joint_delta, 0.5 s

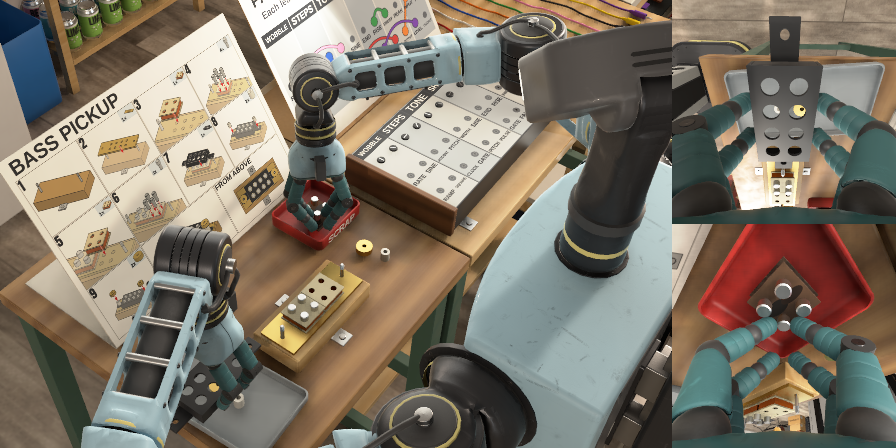R joints 81 39 -90 85 -82 84 -1, 490 -146 39, -18 18 -97, -70 -71 0, 10, tips 18 -13 130, 19 13 130, -19 12 130, -19 -12 130. L joints 77 58 -77 124 -95 95 65, 393 192 100, 0 0 -100, 100 1 0, 48, tips 19 32 130, 19 -32 130, -19 -32 131, -19 32 131. Torso joints 638. Base. Camera -73 584 1016, 40 -55 -73, -80 -60 1

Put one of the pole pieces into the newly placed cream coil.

R509503505507505509505490t500507497i500490496m500490496r500510496 L500500500500500500500485t500488498i500520495m500520496r500480495 B500500500
